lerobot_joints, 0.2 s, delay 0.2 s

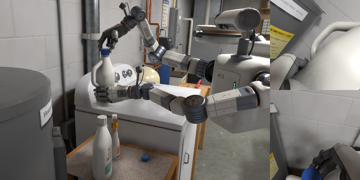R joints 101 59 -49 87 61 -103 76, 510 -344 537, 39 33 -86, 62 -78 -1, 31, tips 12 24 124, 23 70 125, 5 69 125, -10 43 56, -22 42 51. L joints 68 -22 -83 57 -9 -42 160, 511 -345 343, 26 -94 -20, -96 -26 0, 81, tips 15 -3 125, 21 -100 126, 4 -97 125, -13 -97 122, -28 -97 106. Torso joints 615. Camera 776 693 664, -36 -89 -29, -93 37 3
{"right_j1.pos": 100.6, "right_j2.pos": 58.9, "right_j3.pos": -49.4, "right_j4.pos": 87.4, "right_j5.pos": 60.9, "right_j6.pos": -103.4, "right_j7.pos": 75.9, "right_grip.pos": 32, "right_thumb_x.pos": 12.4, "right_thumb_y.pos": 24.0, "right_thumb_z.pos": 123.9, "right_index_x.pos": 22.9, "right_index_y.pos": 70.2, "right_index_z.pos": 125.3, "right_middle_x.pos": 5.4, "right_middle_y.pos": 69.0, "right_middle_z.pos": 125.1, "right_ring_x.pos": -10.3, "right_ring_y.pos": 42.8, "right_ring_z.pos": 55.6, "right_little_x.pos": -21.9, "right_little_y.pos": 42.0, "right_little_z.pos": 51.0, "left_j1.pos": 68.2, "left_j2.pos": -22.1, "left_j3.pos": -83.1, "left_j4.pos": 57.2, "left_j5.pos": -9.5, "left_j6.pos": -41.9, "left_j7.pos": 160.3, "left_grip.pos": 84, "left_thumb_x.pos": 15.2, "left_thumb_y.pos": -2.8, "left_thumb_z.pos": 125.0, "left_index_x.pos": 20.7, "left_index_y.pos": -100.2, "left_index_z.pos": 125.8, "left_middle_x.pos": 3.8, "left_middle_y.pos": -96.8, "left_middle_z.pos": 125.1, "left_ring_x.pos": -12.8, "left_ring_y.pos": -96.5, "left_ring_z.pos": 121.6, "left_little_x.pos": -28.2, "left_little_y.pos": -96.9, "left_little_z.pos": 106.1, "t1.pos": 615.4}

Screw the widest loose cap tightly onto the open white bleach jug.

{"right_j1.pos": 102.5, "right_j2.pos": 56.3, "right_j3.pos": -53.6, "right_j4.pos": 90.3, "right_j5.pos": 54.1, "right_j6.pos": -110.0, "right_j7.pos": 89.3, "right_grip.pos": 16, "right_thumb_x.pos": 21.1, "right_thumb_y.pos": 67.0, "right_thumb_z.pos": 103.8, "right_index_x.pos": 20.9, "right_index_y.pos": 45.7, "right_index_z.pos": 116.6, "right_middle_x.pos": 4.9, "right_middle_y.pos": 47.9, "right_middle_z.pos": 115.7, "right_ring_x.pos": -10.7, "right_ring_y.pos": 42.3, "right_ring_z.pos": 56.1, "right_little_x.pos": -21.5, "right_little_y.pos": 41.8, "right_little_z.pos": 51.3, "left_j1.pos": 68.1, "left_j2.pos": -22.1, "left_j3.pos": -83.2, "left_j4.pos": 57.3, "left_j5.pos": -9.4, "left_j6.pos": -42.1, "left_j7.pos": 160.3, "left_grip.pos": 68, "left_thumb_x.pos": 18.1, "left_thumb_y.pos": -50.1, "left_thumb_z.pos": 116.0, "left_index_x.pos": 20.7, "left_index_y.pos": -76.6, "left_index_z.pos": 128.7, "left_middle_x.pos": 3.8, "left_middle_y.pos": -79.0, "left_middle_z.pos": 124.2, "left_ring_x.pos": -11.7, "left_ring_y.pos": -87.8, "left_ring_z.pos": 122.4, "left_little_x.pos": -27.2, "left_little_y.pos": -94.9, "left_little_z.pos": 107.1, "t1.pos": 616.1}
